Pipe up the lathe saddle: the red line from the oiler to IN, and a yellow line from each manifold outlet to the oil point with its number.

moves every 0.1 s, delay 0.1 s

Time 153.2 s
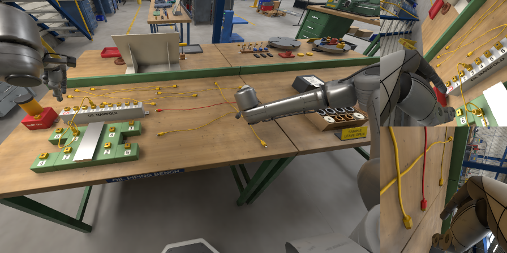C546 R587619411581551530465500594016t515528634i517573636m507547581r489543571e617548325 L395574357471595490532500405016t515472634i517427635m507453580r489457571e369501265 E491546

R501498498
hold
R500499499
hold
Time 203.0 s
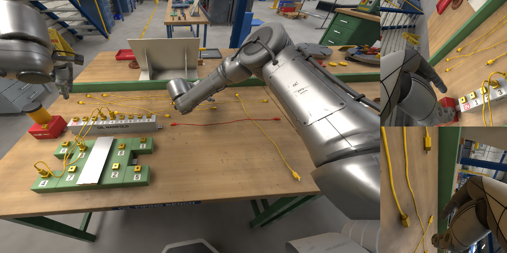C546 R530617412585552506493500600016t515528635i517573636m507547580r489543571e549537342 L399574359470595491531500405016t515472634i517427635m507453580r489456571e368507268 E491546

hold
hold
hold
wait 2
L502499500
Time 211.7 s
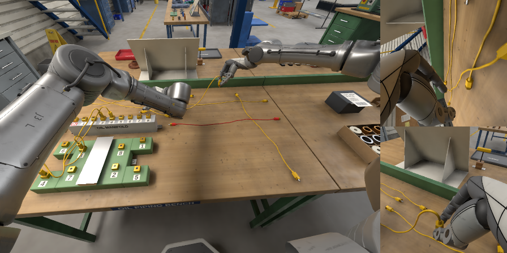C546 R540597416450586486472500596003t516537634i517562636m507549567r489547560e616536323 L447618397416552483519500402016t515472634i517427635m507452580r489456571e441543325 E491546

R499498497t495520493 L499485499
R499496493t495520493 L497476499e498485498
R500493487t495520493 L493469499500502500500e494477497
R502488476t495520493 L488466500500504500500
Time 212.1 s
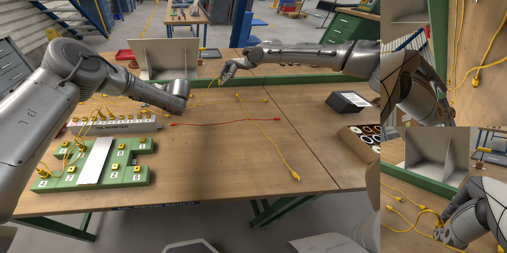C546 R540596415451586486472500596003t516537634i517562636m507549567r489547560e617536322 L447613397416552484519500402016t515472634i517427635m507452580r489456571e440539324 E491546

R503483466500501500500t495520493 L483467502500505500500
R504479457t495522492i504479491 L478470503500507500500
R505477452t495526490i505475489e523481470 L475473504500508500500
R505476450499500500500t495529488i504472487 L473475504500508500500
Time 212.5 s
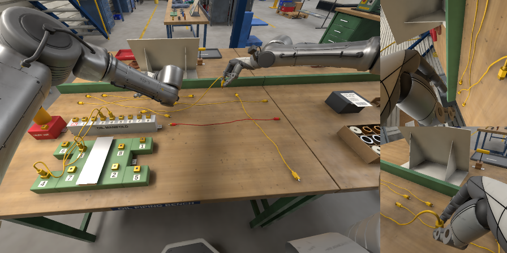C546 R542590402450586487473499596003t516537634i518562636m507549567r489547560e625529313 L440599399415552491511500401016t515472634i517427635m507452580r489456571e431527322 E491546

R505477449499501500500t496533486i505469485 L474475504500508500500e476481489
R505477450t497536483i506466481 L474475504500508500500e476482488
R506478452t497539481i505463479 L477477504500508500500e477486489
R506481461499500500500t497538481 L485487503500507500500e484493493
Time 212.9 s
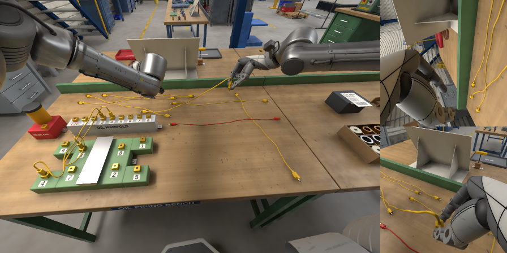C546 R545580382450586488475499597002t516538634i519562636m507549567r489547560e636523297 L429588402414551501499500400016t515472634i517427635m507452580r489456571e420517317 E491546

R507487472t496538481 L497499501501506500500
R508494488499501500500t496538481 L512516499
R508500502t496537482 L524529497500501500500
R507506509t494530487i504470485 L531536497e524524514
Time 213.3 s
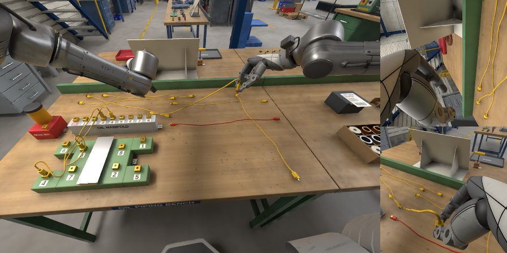C546 R548575370450586488476499597001t517538634i519562636m507549567r489547560e642521287 L428588404415551509490500400016t515472634i517427635m507452580r489456571e416517316 E491546

R505511510500501500500t493522491i502478490m500500499r500500499 L533538496e529527515
R499520508500501500500t494519494i502482493 L533538494e528529513
R493528506t494518494i496485494 L531536494e527532512
R490534505t495518494i492488495m500500501 L528534495e525529509
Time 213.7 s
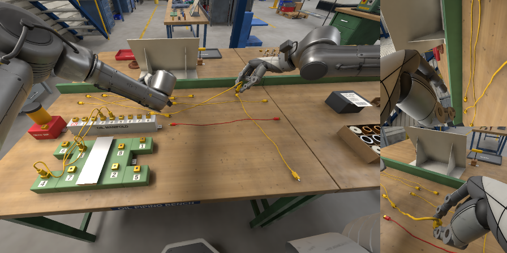C546 R550580374450586488477500597000t517539634i528560636m507549567r489547560e640522289 L442604402415551508490500400016t515472634i517427635m507452580r489456571e427528321 E491546

R489535503t495519493i500482493r500500501 L523529496e524525507
R490527500t495521492i503478491 L517520497e516520504
R493516499t495524491i503475489 L510511497e509514502
Rt494518493i501481492 L503504497e505507501
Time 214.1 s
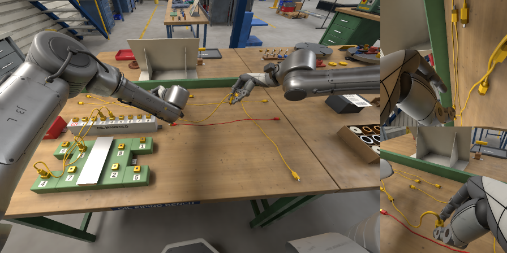C546 R546595376450586488477501597002t516538634i519563636m507549568r489547560e638528296 L453617401415551508490500400016t515472634i517427635m507452580r489456571e436538324 E491546

R498500498t494518493i502480492
Rt494519493 L499499499
Rt495520493
Rt495520493
